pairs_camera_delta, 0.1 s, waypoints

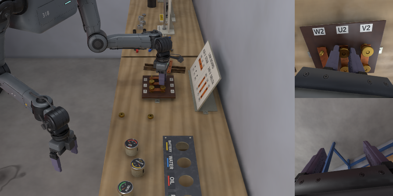R -319 241 1274, 1 81 59, 43 -54 73, 94. L 79 -90 1685, 1 81 59, -27 57 -78, 27. Base. Camera 1775, -1 -81 -59

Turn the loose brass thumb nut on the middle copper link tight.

R: position x=+0 y=+0 z=+0 | L: position x=+0 y=+0 z=+0 rotation rx=+0.1 ry=+0.0 rz=+0.1 grip=+8 | base forward=+0 left=+0 turn_left=+0.0
